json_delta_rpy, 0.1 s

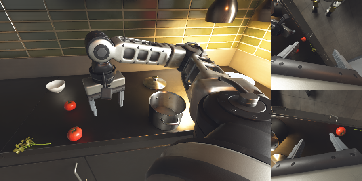R 358 -259 173, 8 -4 -100, 40 92 0, 82. L 340 -33 454, 0 0 -100, 0 100 0, 110. Camera 93 -70 464, 49 -65 -58, -80 -61 0

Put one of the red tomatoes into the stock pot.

{"right": {"position": {"x": 14.7, "y": 11.6, "z": -12.3}, "rotation": {"roll": 0.1, "pitch": 0.5, "yaw": -0.9}}}
